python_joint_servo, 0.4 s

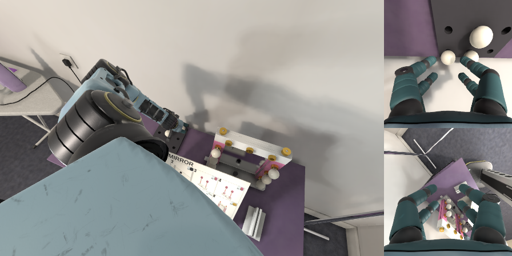R joints 68 57 -64 106 -99 101 51, 464 -260 1183, -1 0 -100, -100 9 0, 39, tips 18 -27 131, 19 28 131, -19 27 131, -19 -27 131. L joints 29 70 -91 80 9 -24 19, 361 513 835, 40 24 -89, -52 86 0, 42, tips 18 29 131, 19 -29 131, -19 -29 131, -19 29 131. Torso joints 917. Base. Head 52 56. Camera 97 57 1605, 34 44 -83, 79 -61 0
right.servo_j([1.190, 1.003, -1.113, 1.855, -1.729, 1.756, 0.881])
right.gripper.move(0.039)
right.move_thumb(0.018, -0.027, 0.131)
right.move_index(0.019, 0.028, 0.131)
right.move_middle(-0.019, 0.027, 0.131)
right.move_ring(-0.019, -0.027, 0.131)
left.servo_j([0.505, 1.221, -1.586, 1.393, 0.159, -0.419, 0.335])
left.gripper.move(0.042)
left.move_thumb(0.018, 0.029, 0.131)
left.move_index(0.019, -0.029, 0.131)
left.move_middle(-0.019, -0.029, 0.131)
left.move_ring(-0.019, 0.029, 0.131)
torso.move(0.917)
base.move(0.000, 0.000, 0.000)
head.move(0.909, 0.978)

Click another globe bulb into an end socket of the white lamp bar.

right.servo_j([1.190, 1.002, -1.113, 1.853, -1.729, 1.756, 0.881])
right.move_thumb(0.018, -0.028, 0.131)
right.move_index(0.019, 0.027, 0.131)
right.move_middle(-0.019, 0.028, 0.131)
right.move_ring(-0.019, -0.028, 0.131)
left.servo_j([0.494, 1.099, -1.580, 1.198, 0.163, -0.355, 0.333])
head.move(0.906, 0.978)
